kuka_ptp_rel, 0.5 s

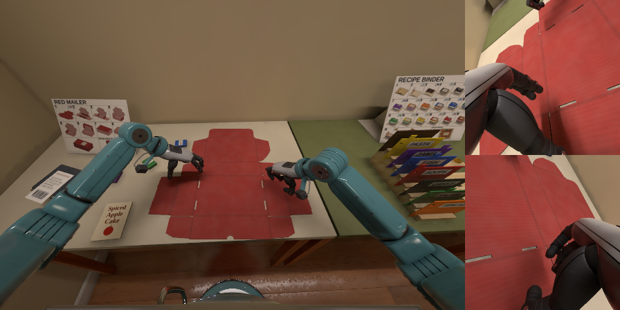R joints 27 34 -31 114 39 -78 4, 452 -168 52, -5 -5 -100, 80 60 -7, 29, tips 16 17 107, 16 78 107, 6 44 74. L joints 42 32 -33 92 66 -80 -37, 496 174 70, -3 6 -100, -35 93 6, 96, tips 15 10 123, 21 -104 125, 4 -104 125. Torso joints 331. Base. Head 0 48. Camera 139 0 565, 67 0 -74, 0 -100 0

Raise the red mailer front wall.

R: PTP_REL {A1 9.54, A2 1.13, A3 0.63, A4 -22.33, A5 10.90, A6 1.96, A7 -17.86}
R: GRIP(29.1)
L: PTP_REL {A1 -1.84, A2 7.68, A3 5.75, A4 -9.77, A5 4.64, A6 2.56, A7 -9.97}
